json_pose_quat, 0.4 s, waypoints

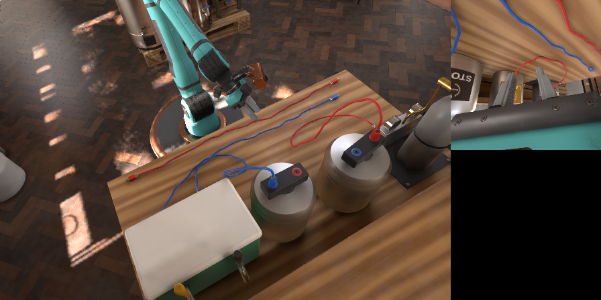R 459 83 131, 55 35 -76, -69 71 -16, 37. Camera 1039 -292 893, -53 22 -82, 50 86 -10
{"arm": {"position": [0.459, 0.083, 0.131], "rotation": [0.343, -0.377, 0.859, 0.056], "gripper": 0.037}}

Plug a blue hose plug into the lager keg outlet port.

{"arm": {"position": [0.454, 0.257, 0.122], "rotation": [0.320, -0.509, 0.784, 0.153]}}
